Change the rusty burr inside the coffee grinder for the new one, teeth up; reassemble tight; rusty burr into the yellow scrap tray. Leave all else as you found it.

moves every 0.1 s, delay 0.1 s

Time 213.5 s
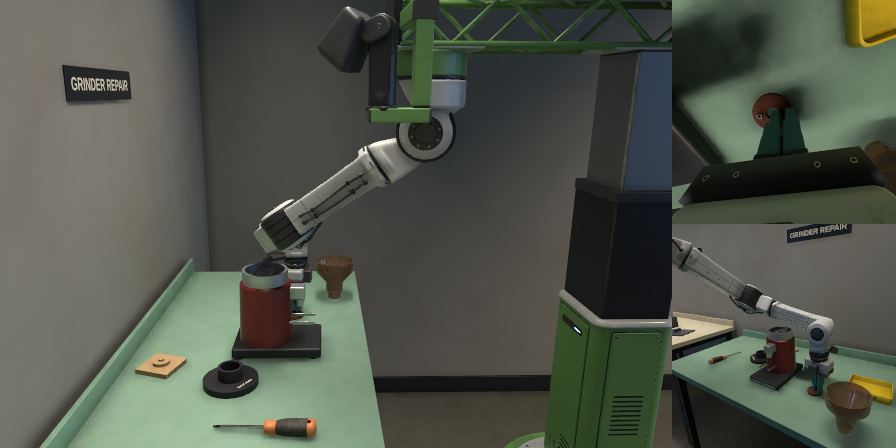C514 R471657618500600500509500600008e473574540

R499475497500493500500
R498470494500485500500
R498468492500471500500e492493487
R497467491500459500500e494496486
R497467490500454500500e496499487
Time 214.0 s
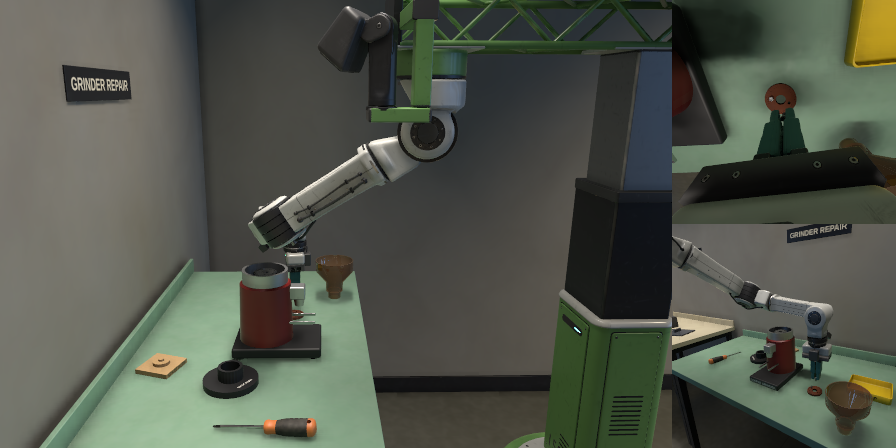C514 R470643616500600500477500597008e469571535

R497468490500453500500
R497468490499452500500
R497467490499452499500
R497467489500453500500
R497467489500453500500e498499492
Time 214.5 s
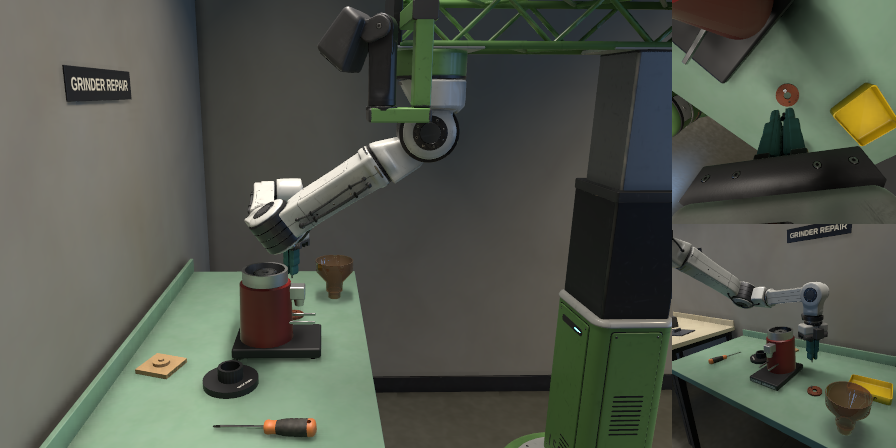C514 R468625610500600500410500544008e469571528

R497467490500452500500e488483493
R497467490500452500500e481471492
R496469487499452500500e481468489
R495471484500452499500e482466486
R494474480500453499500e484469480
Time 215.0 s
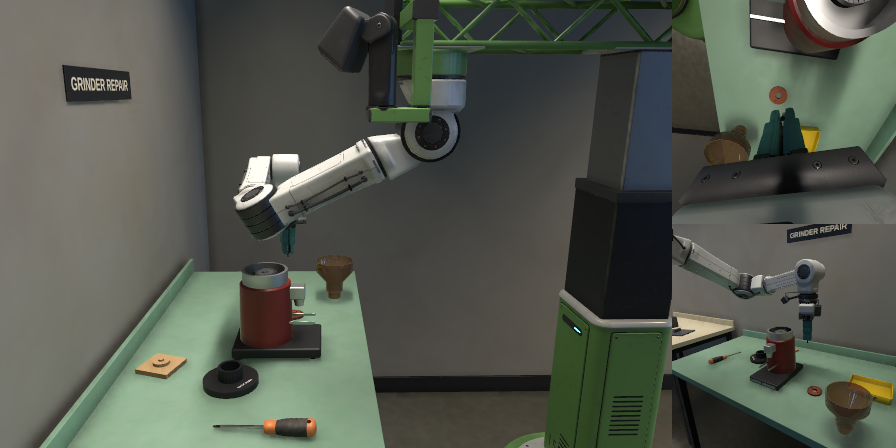C514 R467609605499600500406499467008e462562523

R492479475500453500500e490480476
R491485471500452500500e494485472
R490491469500452500500e498491469
R490496468500452499500e499490467
R490499467500452499500e503496467
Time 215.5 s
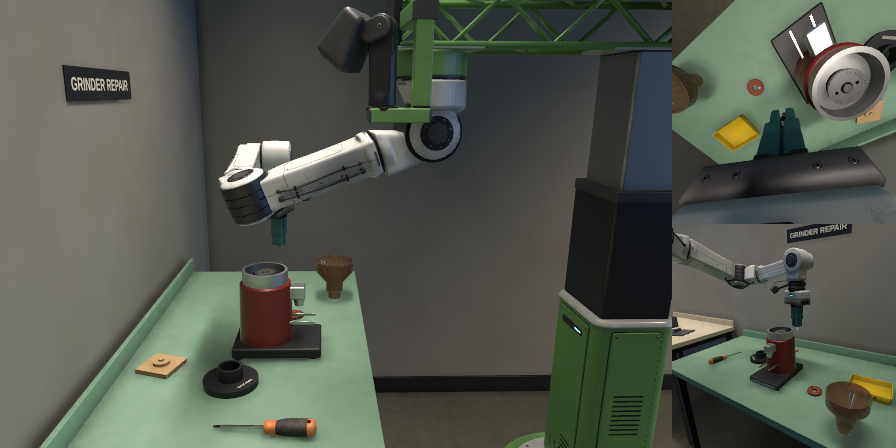C514 R462599589500600500474500403008e457551509

R490501467500453500500e507505468
R491504468500454500500e507501469
R492507472500457500500e507500472
R493510477499462500500e509508478
R496513485499470500500e509513487
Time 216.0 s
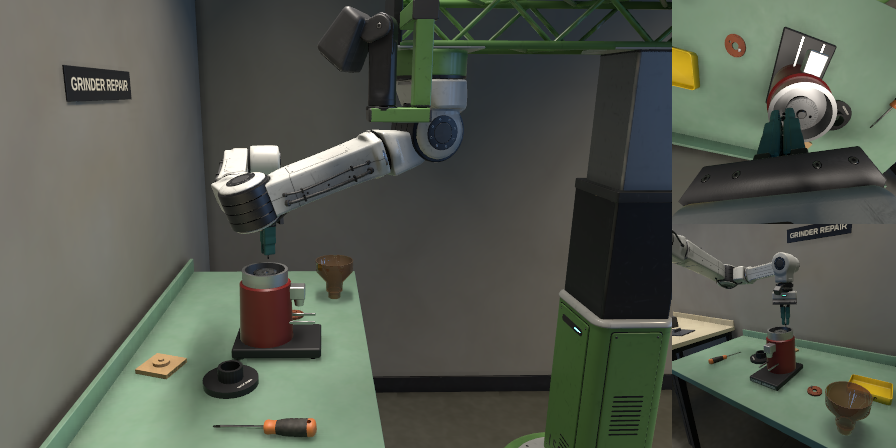C514 R457601573500600500554500416008e460551492

R498511492500479500500e506509493
R499507497500489500500e503506497
hold
hold
hold
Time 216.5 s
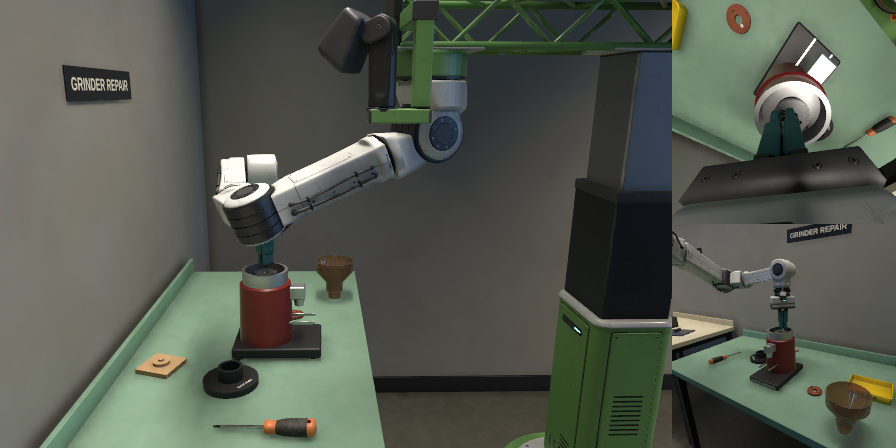C514 R456605570500600500574500433008e463555488

R500500501
R500502501
R500503501
R500503500
R500502500
R500502500
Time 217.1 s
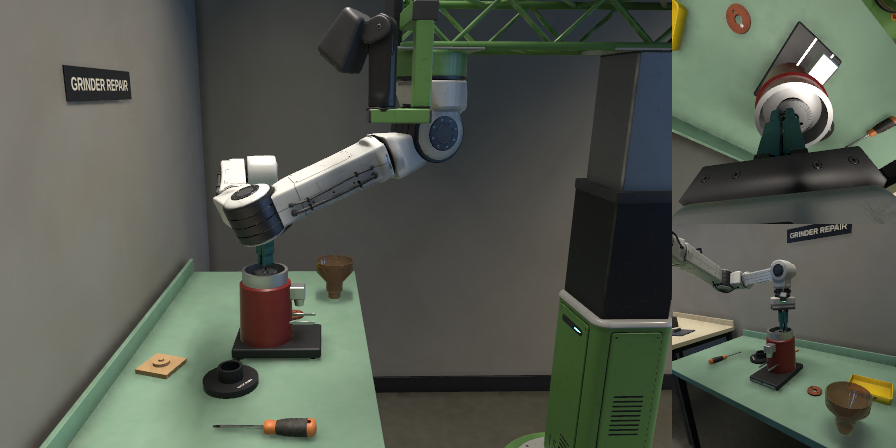C514 R456606570500600500574500433008e463556488

hold
hold
hold
R500501500
R500502500
R501503500
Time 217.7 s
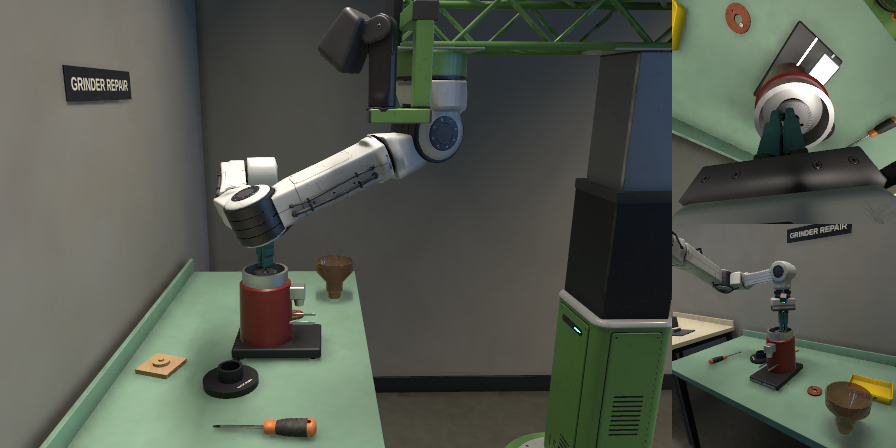C514 R456607570500600500574500433008e464556488

R501503500
R500503500
R500502500
R500501500
hold
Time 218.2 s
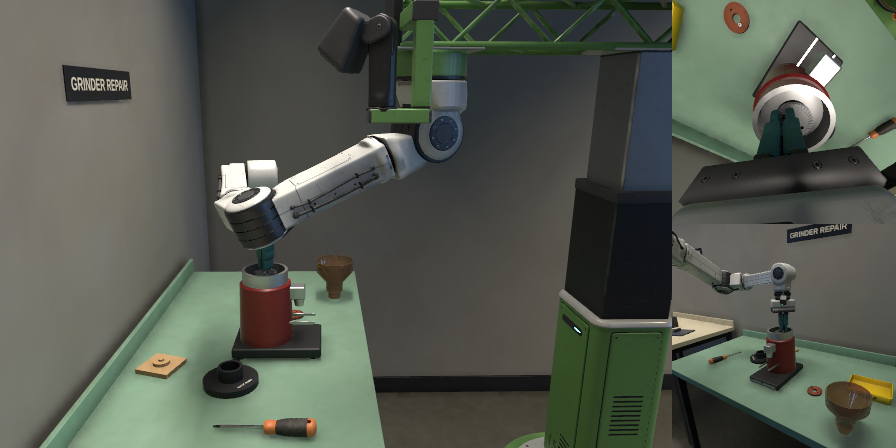C514 R456609570500600500574500433008e464557488

hold
R500500500500522500500
R500500500500544500500e494485498
R500500500500553500500
R500500500500553500500e494483498
R499500500500553500500
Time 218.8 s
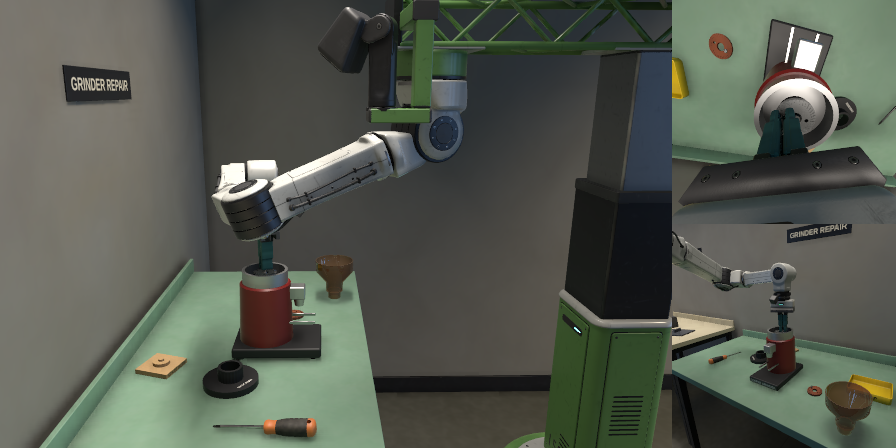C514 R456609570500600500541500409008e462553488

R499500500500553500500e494483500
R499500500501554500500
R500500501501554500500
R500500501500553501500e495485502
R500500501500553501500
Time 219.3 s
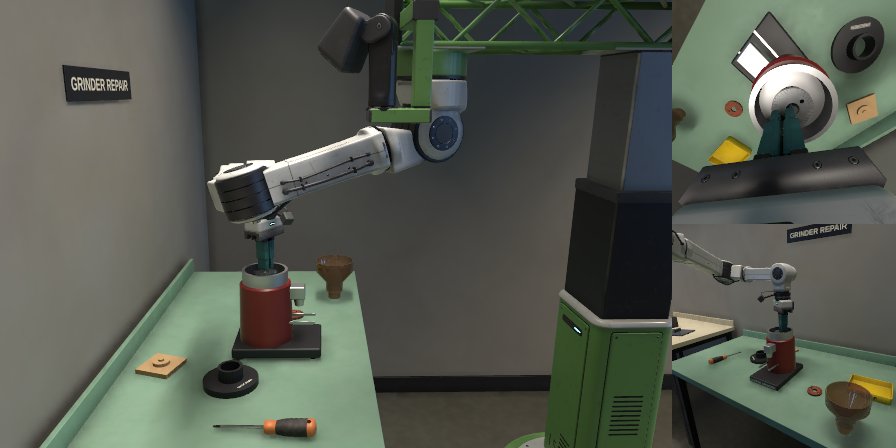C514 R456609570501600500446500416008e460545487

R500500501500554500500
R500500501500554500500e496486503
R500500501500553500500
R500500501500553500500
R500500501501554500500e498490500
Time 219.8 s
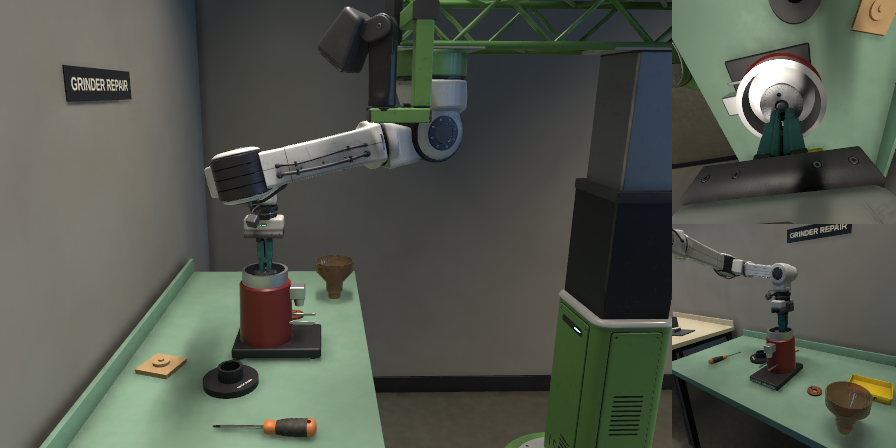C514 R456609570500600499400500508008e457537489

R500500501501554500500
R500500501500554500500
R501500501500554500500e497488503
R501500501500553500500
R501499500500553500500
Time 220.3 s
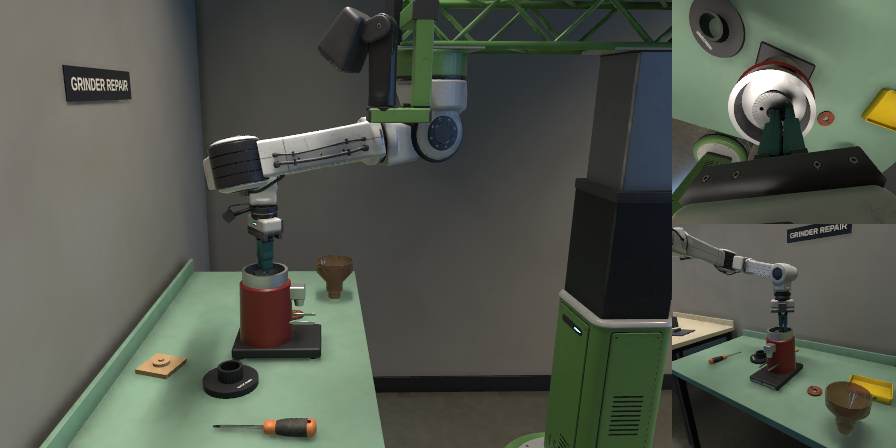C514 R456609570500600500444500583008e456532489

R501499500500554500500
R501499500500550499517e499493501
R501499500500531499500
R501499500500512500500
hold
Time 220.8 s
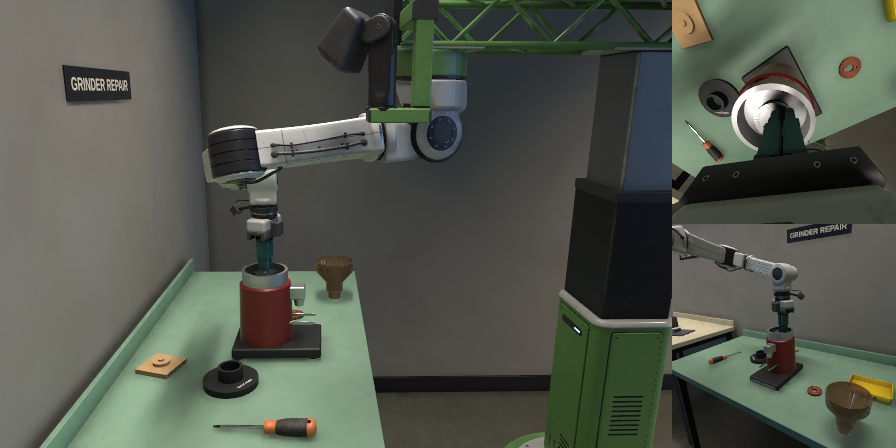C514 R456609570500600500536500593008e455528490

hold
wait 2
R500500500
hold
hold
R501490503
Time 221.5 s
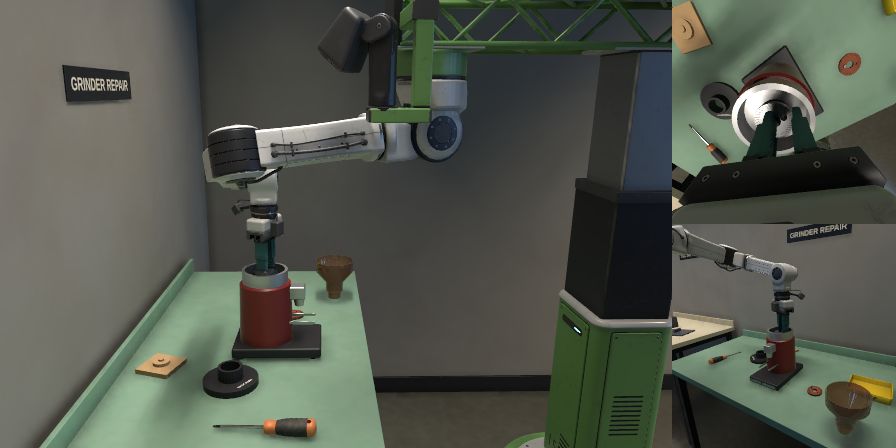C514 R456609570500600500538500593025e455528490

R502482507500499500500
R506482520500494500500
R510488533500488500500e493496533
R513495545500482500500e492500545
R515503549500478500500e494505550
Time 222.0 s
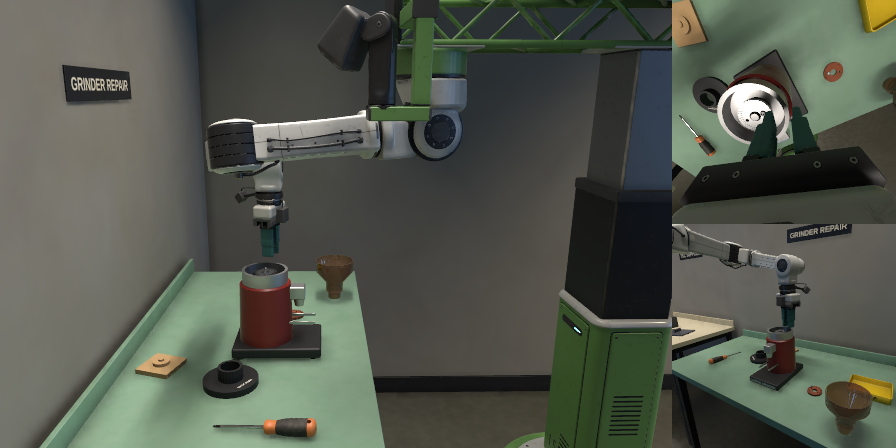C514 R459602580500600500526500597025e454526498

R515516548500476500500
R513528542500475500500
R510542531500475500500
R506550521501476501500
R504553515501476501500e509533519
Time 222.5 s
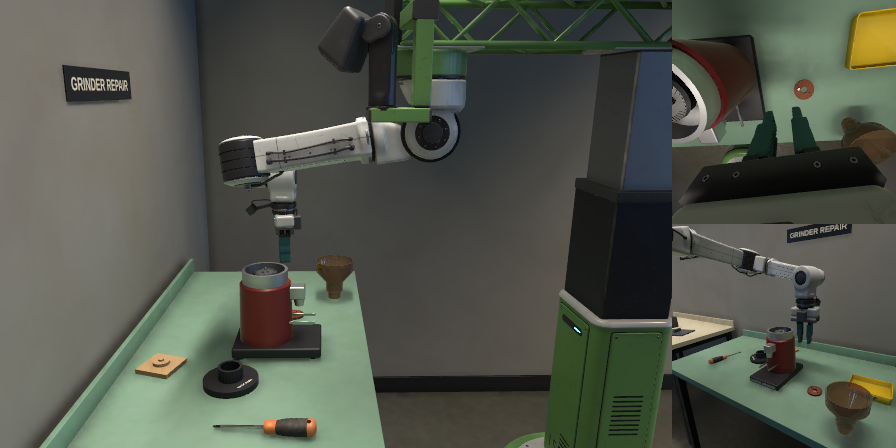C514 R465616602500600499481501598025e453535522

R504552513500476500500e510530517
R504548511500478500500
R503543510501481501500
R503536509501484501500
R502529507500486500500
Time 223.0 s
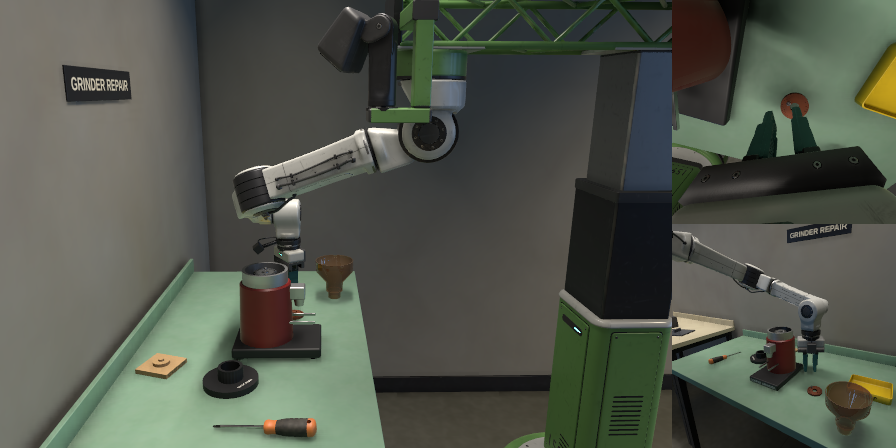C514 R467642608500600500444500583025e459553531

R502522506500489500500
R501517504500492500500
R501509502
hold
hold
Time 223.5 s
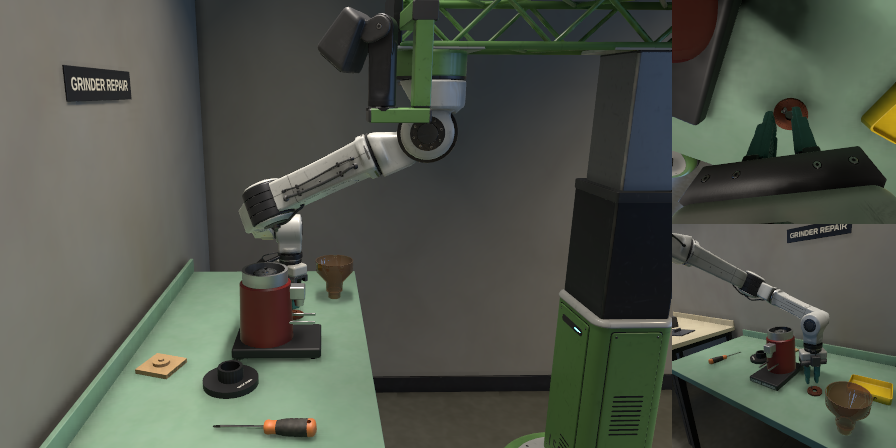C514 R468652611500600500432501574025e463560535

R500506500e501500502
R500513500e503503503
R500513500
R500510500
R501505500
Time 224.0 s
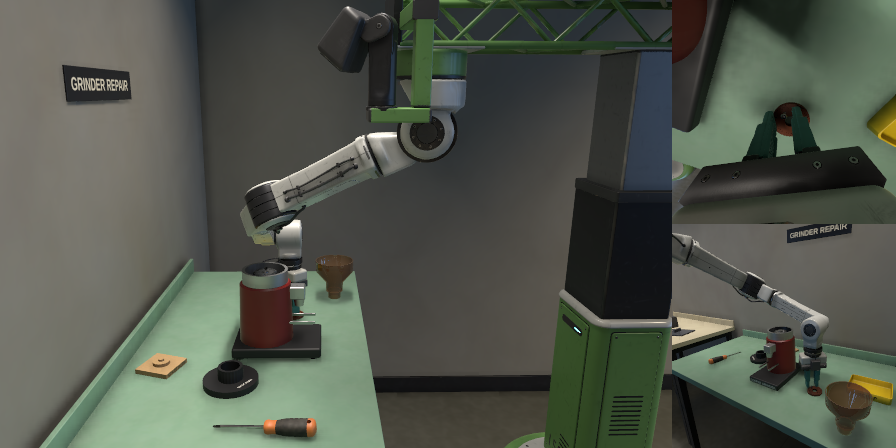C514 R468656611500600500433501574025e464562536

hold
hold
R500499500500500501476
hold
R500500500
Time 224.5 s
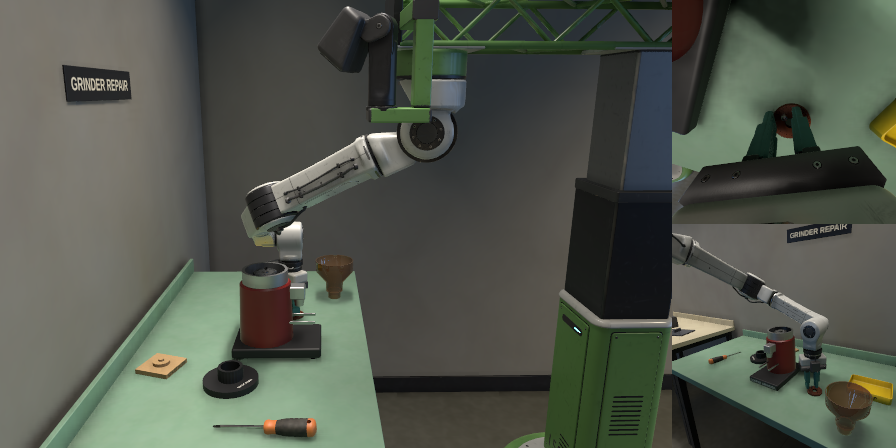C514 R468657611500600500433500574025e465562537

hold
hold
hold
hold
hold
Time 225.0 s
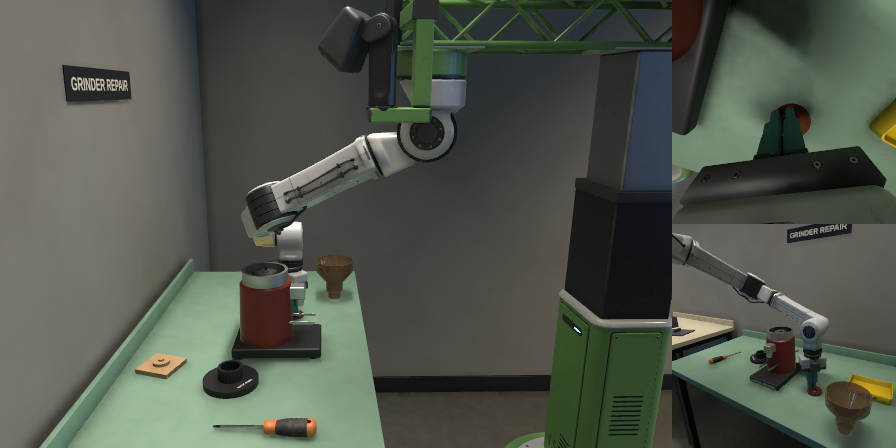C514 R468657611500600500433500574008e465562537

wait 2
R500492500
R500484499500499500500
R499476497500494499500
R499470494500487499500
R497463491500473500500e489483483
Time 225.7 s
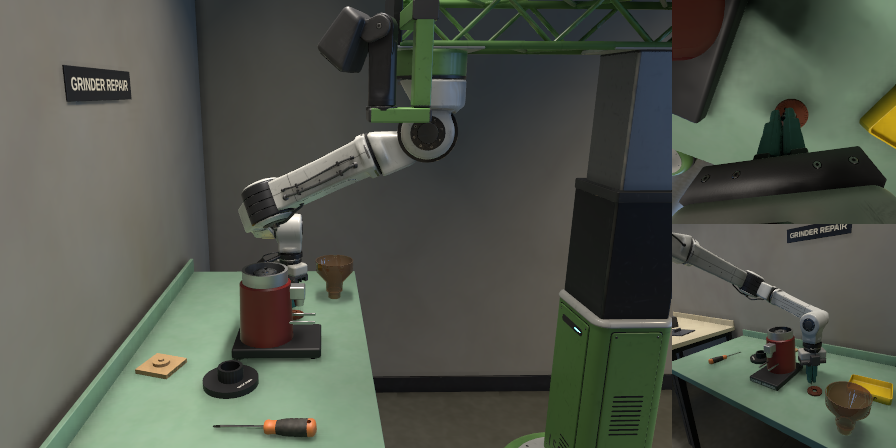C514 R468650610500600500428500569008e463560535

R498459489500460500500e489483481
R497458487500454500500e491486480
R497459487499453500500e493488480
R497458487499453500500e494489482
R497459487500453500500e495490483
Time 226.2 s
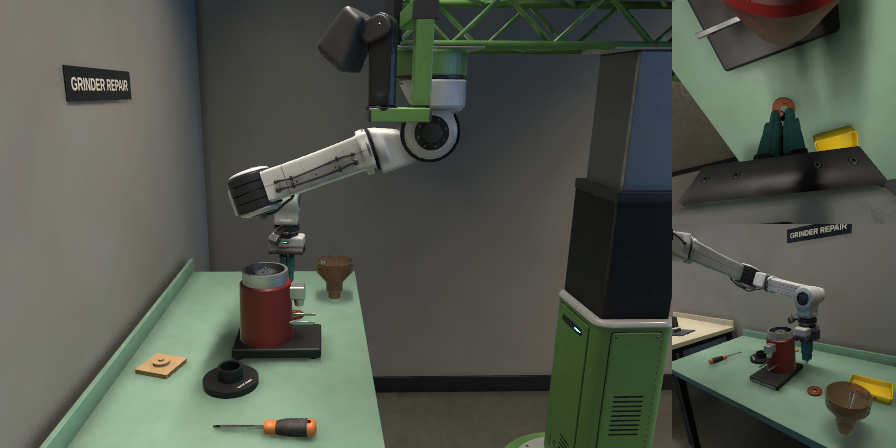C514 R466630604500600500400500510008e458552524

R497459487500453500500e495489482
R497459486500453499500e496489483
R496461482500453500500e497491481
R494465477500453500500e499494477
R493473470500453500500e501497471
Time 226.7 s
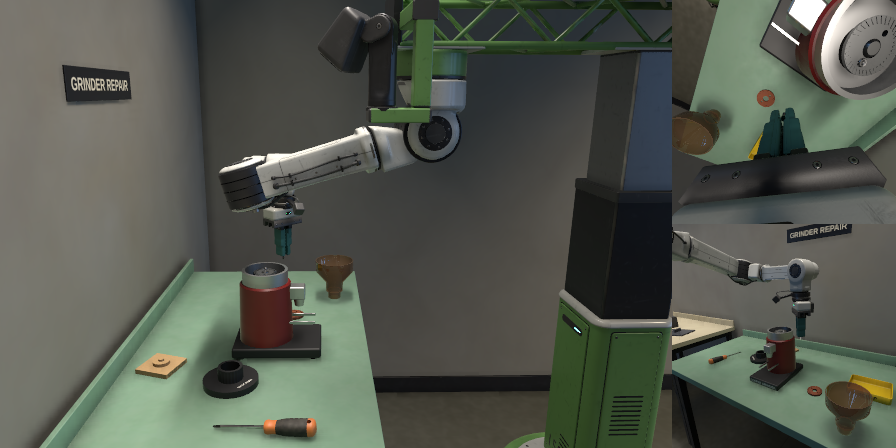C514 R464606595499600500435500424008e456546514

R492481464500453499500e504501465
R491490460500453499500e508507461
R490496459499454500500e510509461
R490501460499456500500e513511462
R491504463500458500500e515512465
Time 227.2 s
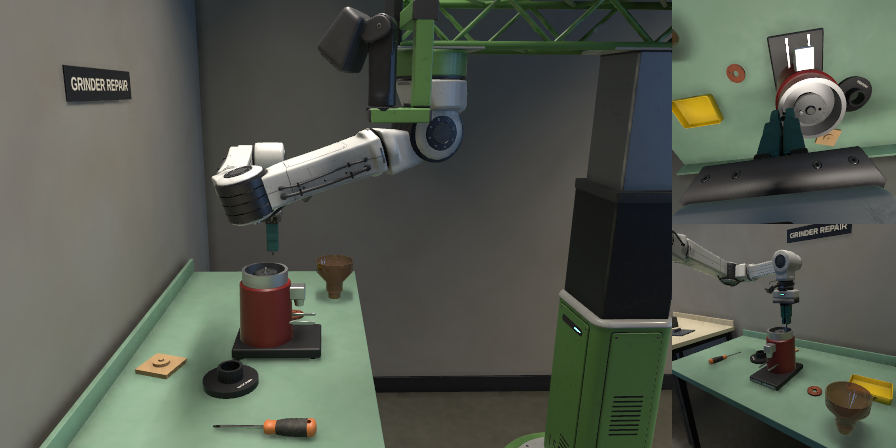C514 R459599575500600500515500401008e458548495

R493508470500464500500e515513471
R495511477500470500500e513513479
R497512485499478500500
R498511492500484500500
R499507498500492500500
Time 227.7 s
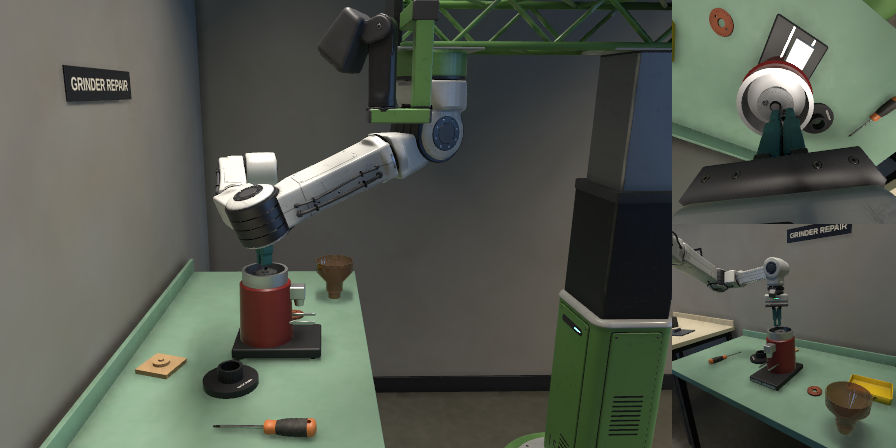C514 R456604562500600500566500425008e466555481

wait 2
R501499500500500500500
hold
R500500500
R500501500
R500502500
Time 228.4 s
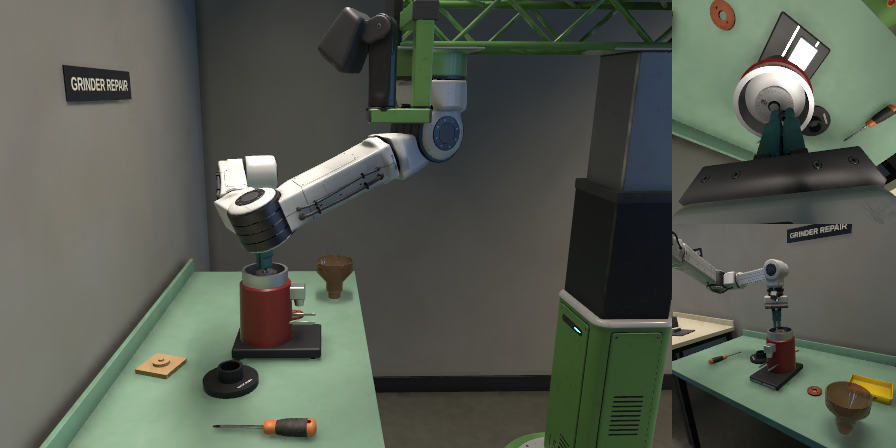C514 R456605562500600500569500428008e467556480

R500503500
R500503500
R500502500
R500502500
hold
